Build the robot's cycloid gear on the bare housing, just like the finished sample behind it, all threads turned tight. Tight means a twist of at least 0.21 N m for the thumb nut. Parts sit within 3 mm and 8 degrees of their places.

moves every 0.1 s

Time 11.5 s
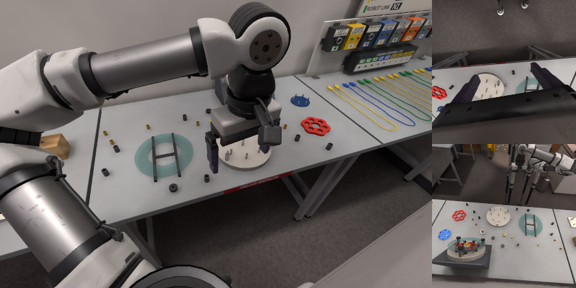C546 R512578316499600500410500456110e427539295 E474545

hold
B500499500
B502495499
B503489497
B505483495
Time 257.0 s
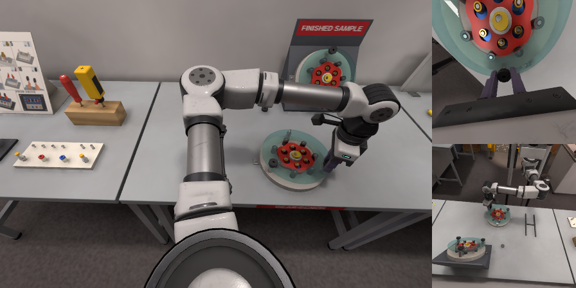C550 R583623332500600500540500592027e493562338 E503550

R499500498499524500500
R499500498499547500500
R499500498499559500500
R499500498500560500500
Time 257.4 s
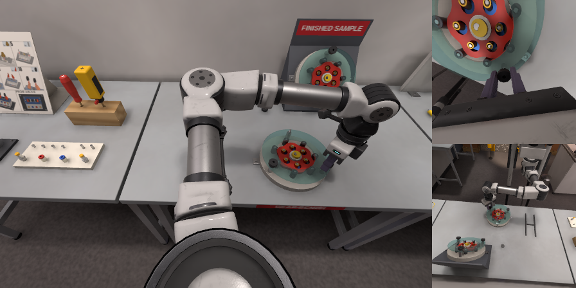C550 R583623332500600500579500561027e493563338 E503550

R499500498500560500500e501509501
R499500498499560500500
R499500498499560500500
R499500498500560500500
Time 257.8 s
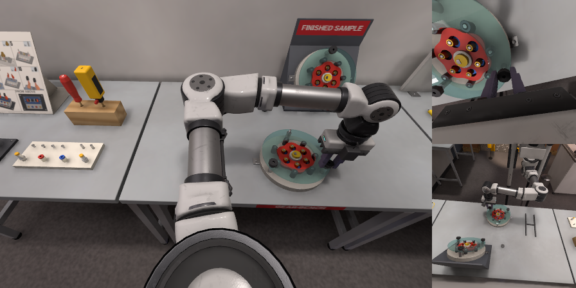C550 R583623332500600500598500482027e494566338 E503550

R499500498500561500500
R499500498500561500500
R499500498499560500500e498510501
R498500498499560500500
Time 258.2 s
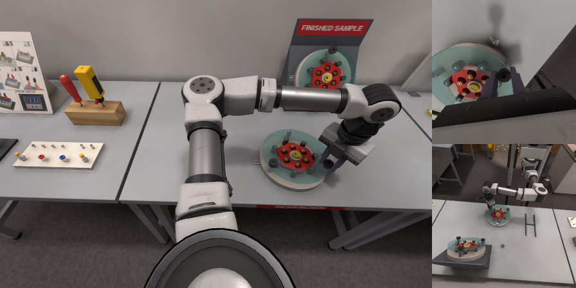C550 R583623332500600500553500415027e494568338 E503550

R498500498499560500500
R498500498499560499500
R498500498499560499500
R498500498499561500500
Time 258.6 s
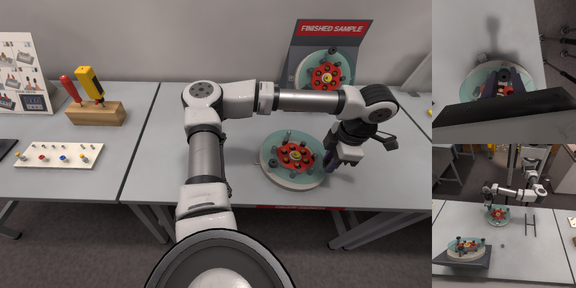C550 R583623332501600500473500404027e493571339 E503550

R498500498500561500500
R498500498500560500500e500506500
R498500498500560500500
R498500498500560500500
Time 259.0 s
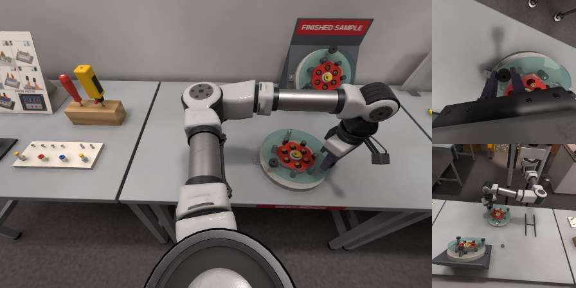C550 R583622332501600499410500456027e493572339 E503550

R499500498500560500500
R499500498500560500500
R499500498500561499500
R499500498500561499500
